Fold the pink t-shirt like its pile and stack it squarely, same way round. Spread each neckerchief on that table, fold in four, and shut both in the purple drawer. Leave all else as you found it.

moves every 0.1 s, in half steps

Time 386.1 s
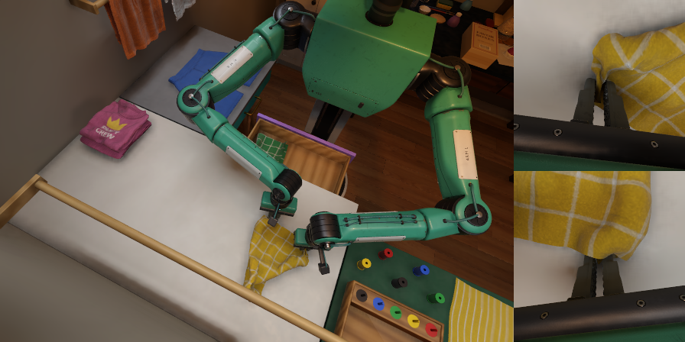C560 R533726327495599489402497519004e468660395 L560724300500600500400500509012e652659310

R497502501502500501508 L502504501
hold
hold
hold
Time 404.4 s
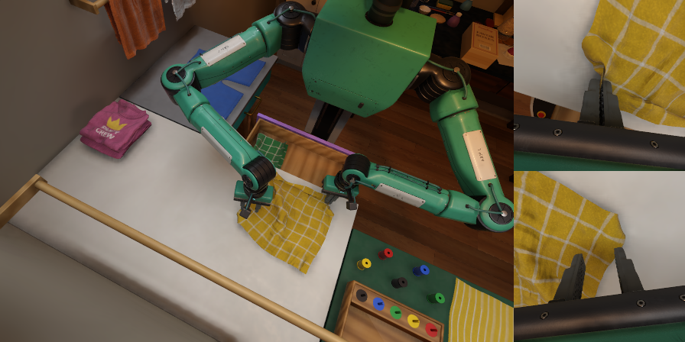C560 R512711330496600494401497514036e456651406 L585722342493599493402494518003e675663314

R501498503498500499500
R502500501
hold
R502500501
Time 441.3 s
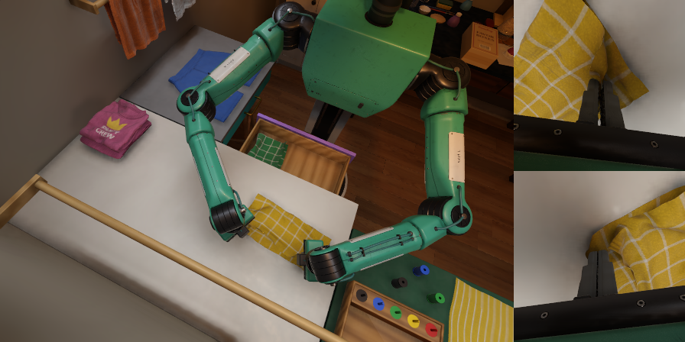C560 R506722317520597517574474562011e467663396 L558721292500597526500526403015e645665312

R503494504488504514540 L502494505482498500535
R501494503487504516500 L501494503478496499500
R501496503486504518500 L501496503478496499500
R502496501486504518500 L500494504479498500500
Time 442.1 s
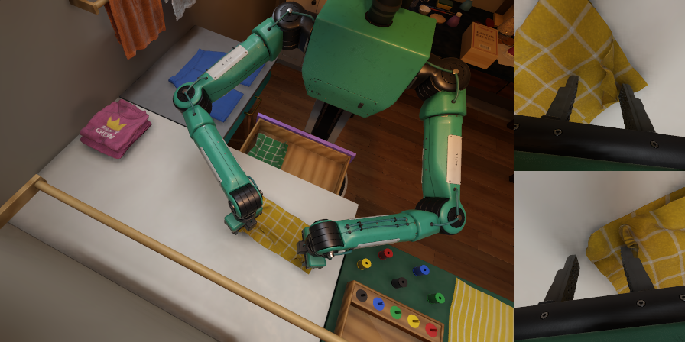C560 R507721317500600499579501561051e464663400 L558720293500600500504500400050e648674315

hold
L502500501
R501498503
hold
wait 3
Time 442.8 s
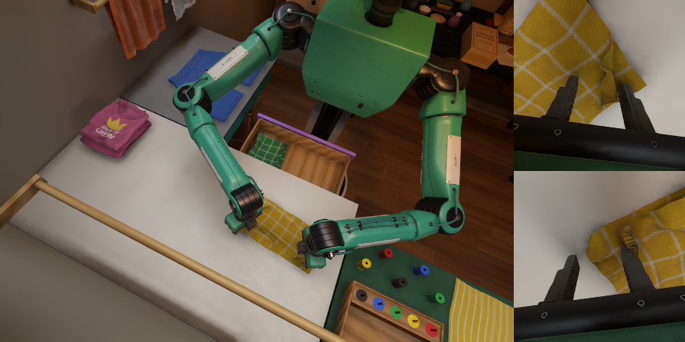C560 R507721317499600499579501561051e464663400 L559720293500600500504500400050e648674315

R500488500500498500500 L502504501500502500500
R500480500 L500508500500506500500
R500476500501496498500 L500510500500508500500
R500476500501494498500 L498506499500508500500
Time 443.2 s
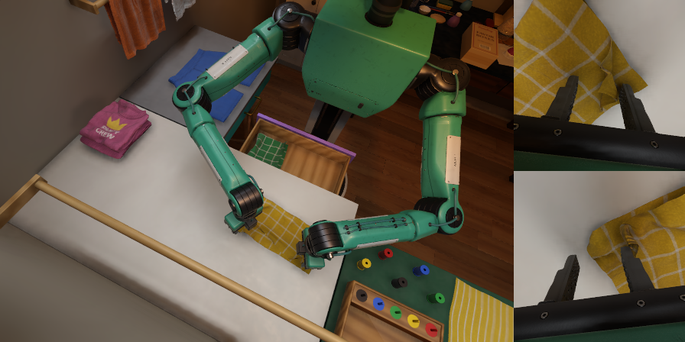C560 R506718317500600500578500563051e464662400 L558722293500600500500500400050e648675316

R500478500500494500500 L498504495500506500500
R500480500500492500500 L498500492500506500500
R501484503500492500500 L497500485
R503488504500490500500 L493500478500504500500
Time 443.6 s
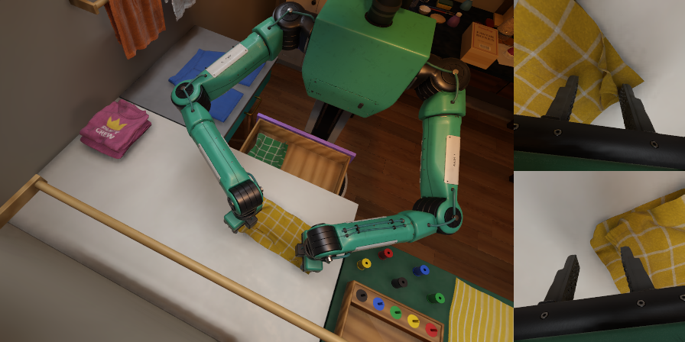C560 R506714317500600500574500567051e463660400 L558722291500600500496500400050e647674315

R505492507500488500500 L494500477
R510492512500484500500 L496498478
R512494520500482500500 L499498477
R516494525499480502500 L502498474
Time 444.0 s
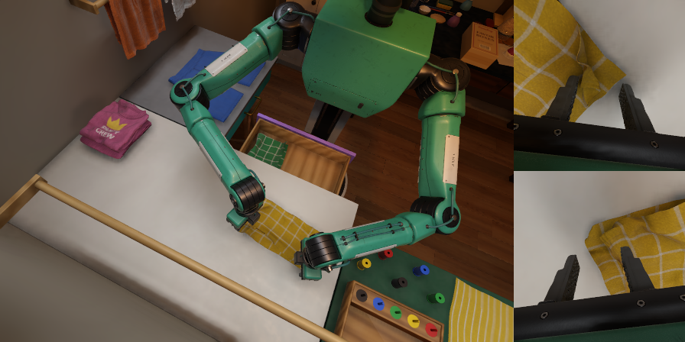C560 R508713319501600500566500575051e462659401 L557723285500600500495500400050e644673315

R517496527500480500500 L507498474
R518496526502482501500 L508498472
R514498521502486501500 L510500473
R510498512500488500500 L510500473
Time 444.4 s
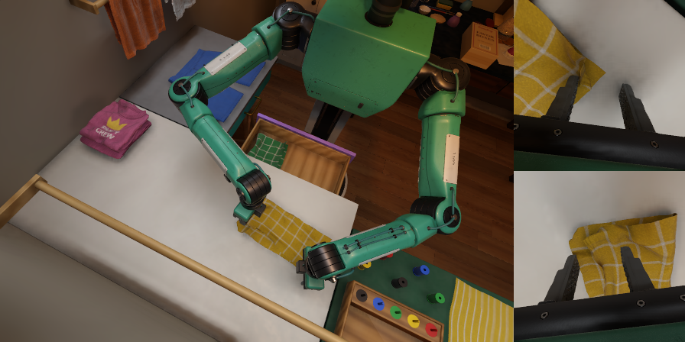C560 R511712324500600500555500583051e461659402 L558723279500600500495500400050e643672315

R505502507500492500500 L513498471
R504504505500496500500 L514498469
R504508502500496500500 L514498469
R502512501 L513498475
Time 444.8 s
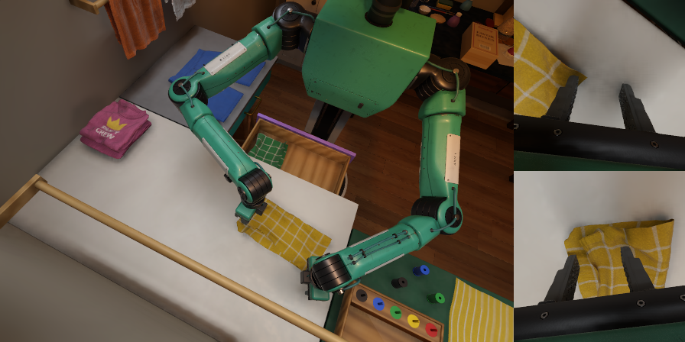C560 R512713325500600500552500586051e461660403 L560723273500600500495500400050e643670314

R501516503500498500500 L508494484
R501518503500498500500 L506492492500502500500
R501520503500498500500 L504482497500506500500
R501522503500498500500 L503472499498510499500e495482493
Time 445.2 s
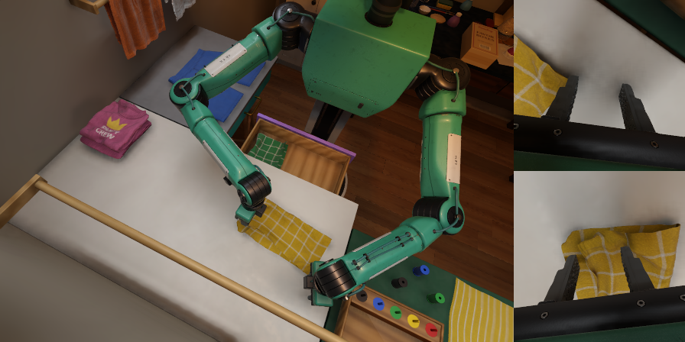C560 R512718325500600501550499587051e461661403 L562721269500600501493501400050e644669313

R502522501 L501464498497512501500e498478492
R502520501 L500464500500512500500e497480494
R501512503 L502476501
L501490503500502500500
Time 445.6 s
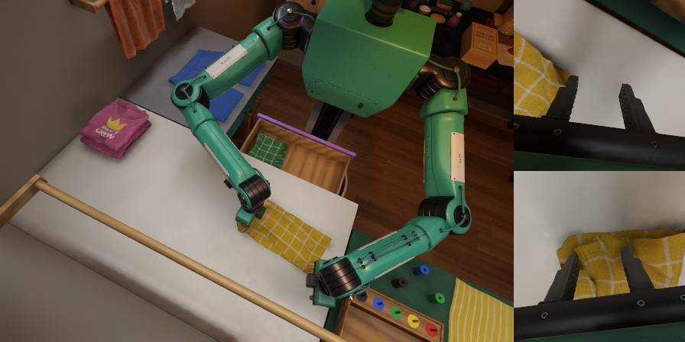C560 R512722325500600501550499587051e462663403 L562715269501600500485500401050e644665312

hold
hold
R498494495491502504500
R493490487485504508500
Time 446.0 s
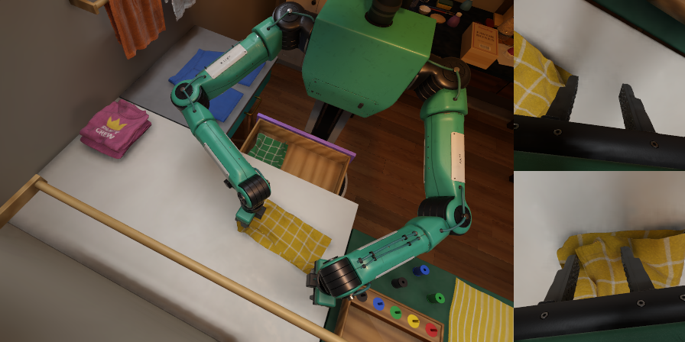C560 R512722325500600500550500587051e462663404 L562715269500600500485500401050e644665312

R491490484485506508500
R491494484486506509500
R491500484489506508500
R492506485491508504500
